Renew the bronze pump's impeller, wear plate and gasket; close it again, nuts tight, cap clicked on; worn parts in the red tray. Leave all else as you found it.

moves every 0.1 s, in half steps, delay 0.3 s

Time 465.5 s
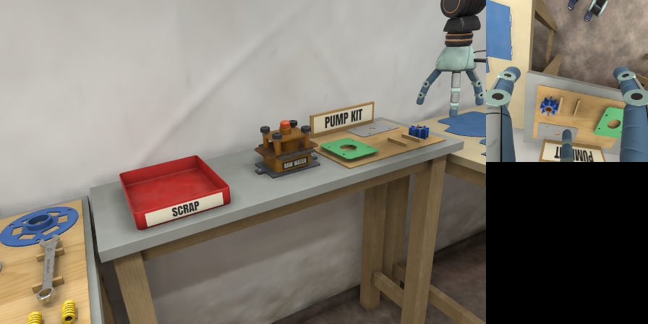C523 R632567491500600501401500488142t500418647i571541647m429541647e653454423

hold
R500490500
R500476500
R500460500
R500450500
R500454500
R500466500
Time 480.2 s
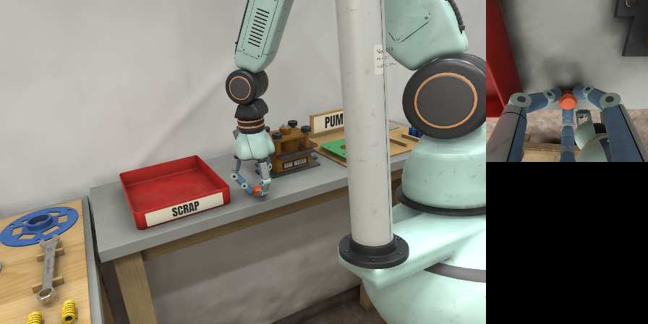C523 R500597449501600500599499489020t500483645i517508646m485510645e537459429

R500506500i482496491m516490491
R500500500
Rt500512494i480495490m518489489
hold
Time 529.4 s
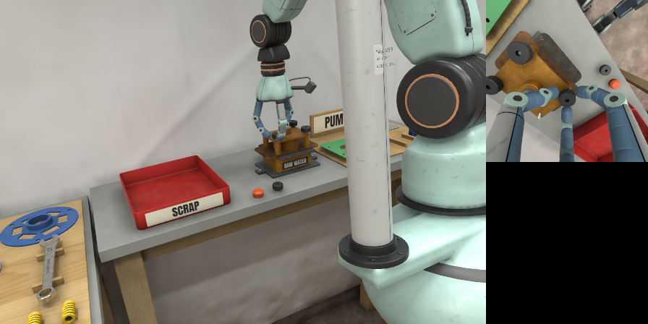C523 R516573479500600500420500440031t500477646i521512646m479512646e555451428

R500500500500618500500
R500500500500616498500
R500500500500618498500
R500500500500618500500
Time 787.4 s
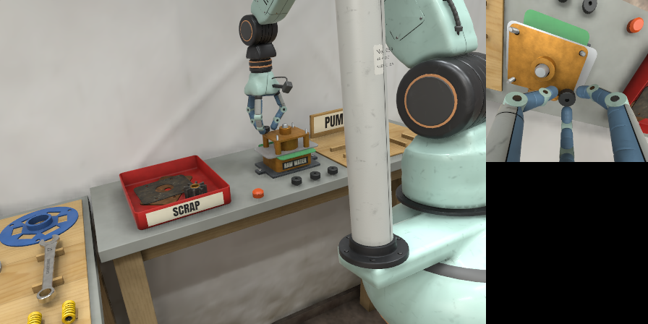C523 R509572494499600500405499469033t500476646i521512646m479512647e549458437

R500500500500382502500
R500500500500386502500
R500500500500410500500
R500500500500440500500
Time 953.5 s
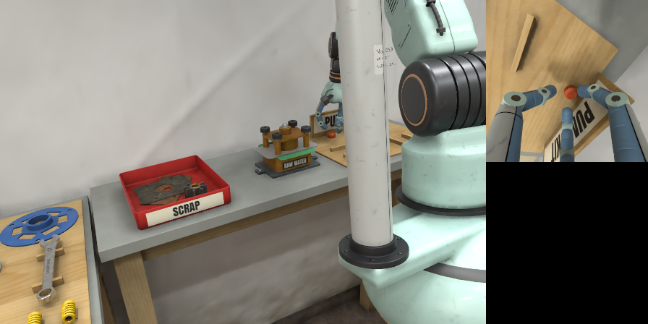C523 R565589533493598516461483590037t500474647i523513647m477513647e570468459

R499504524502500502500
R500514520
R501524510
R500524502
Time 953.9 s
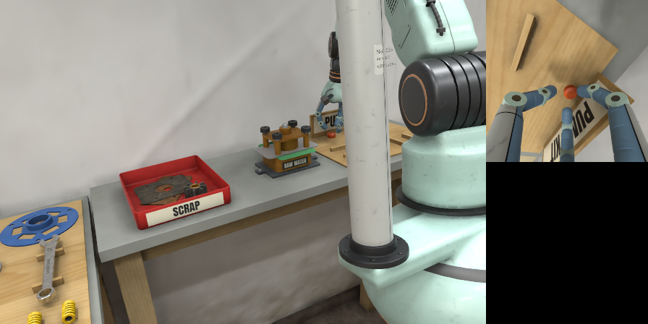C523 R565589534493599516460483590036t500474647i523513647m477513647e570469459

R500518500
R500516500
R500514500
R500508500
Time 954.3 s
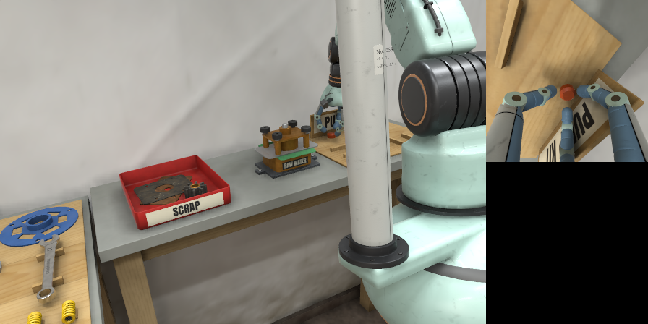C523 R565593537492598516460482590036t500474647i523513647m477513647e571472463

hold
hold
Rt500505500i496498500m505497500
R498500500
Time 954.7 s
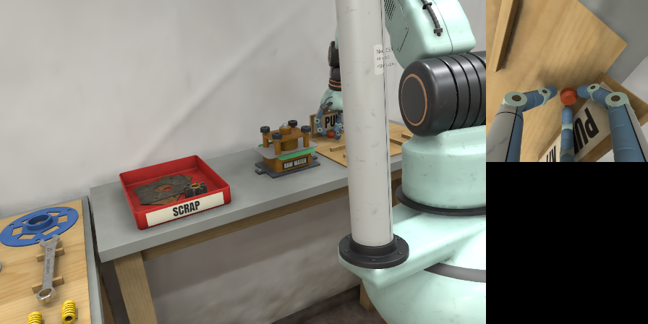C523 R565595537493598516460482590036t500475647i523513647m477513647e571474464

Ri496498500
Rt500503499i495497498m505497498
R500498500t500501500i499499500m501499500
Rt500499500i499500500
Rt500499501
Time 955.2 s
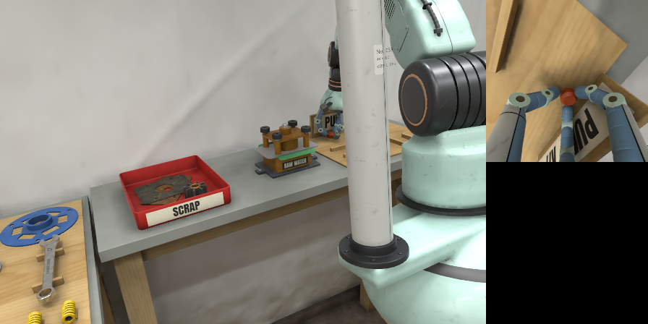C523 R565595537493598516460482590027t500479647i519511647m482511647e570474464

R500500498
R503500494
R505500491
R505500489
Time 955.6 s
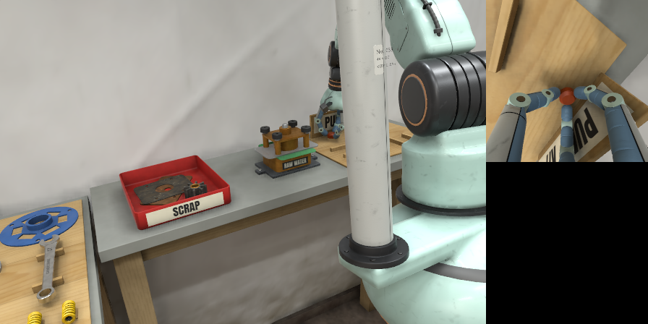C523 R565595537492598516460482590025t500479646i518510646m482510647e570474464

R505500489
R506500487
R506500487
R505500489
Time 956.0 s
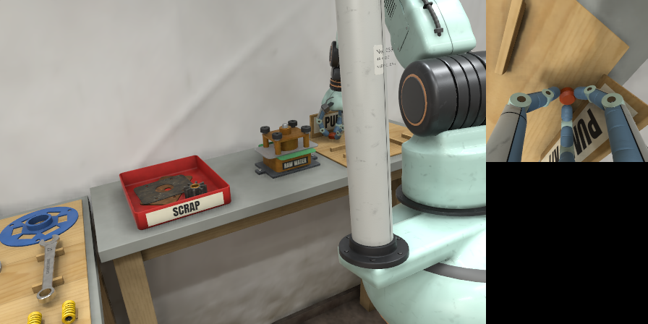C523 R566595535492598516460482590025t500479647i518510646m482510647e571473463

R503500492
R500500496
hold
hold
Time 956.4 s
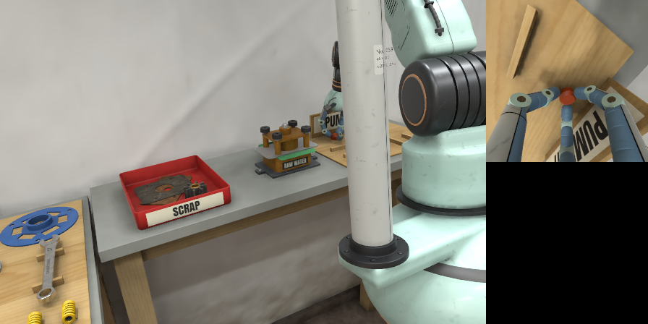C523 R567595532492598516460482590025t500479647i518510646m482510647e571471461

Rt500495499i505502500m495503499
Rt500494499i506503500
Ri505503500m495503500
Rt500497500
hold
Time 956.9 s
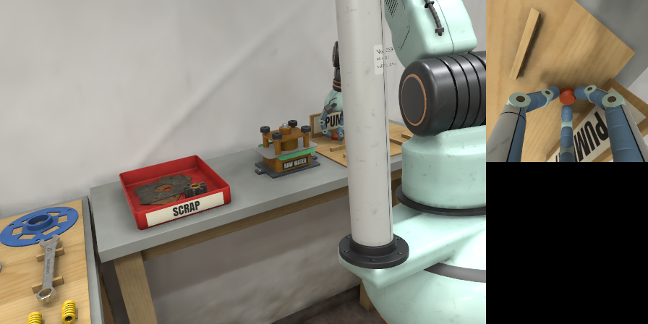C523 R567595532492598516460482590029t500477647i520511646m481511647e571471461

R500500500498502500500
hold
R500502502494500497500
R500502502491500495500
R498504504487500494500
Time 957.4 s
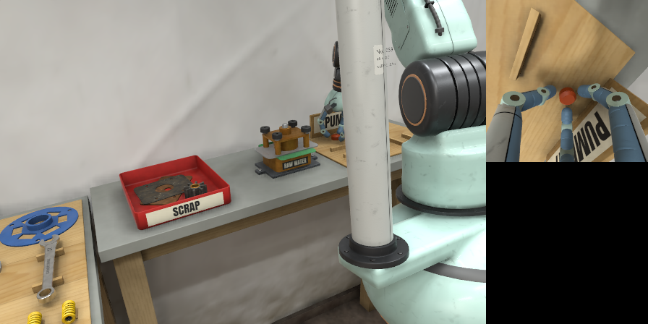C523 R567595532493598516461483590038t500473646i523514646m477513647e571471461

R498504504485500492500
R500504504487500492500
R500502502489500495500
R500502500492500497500
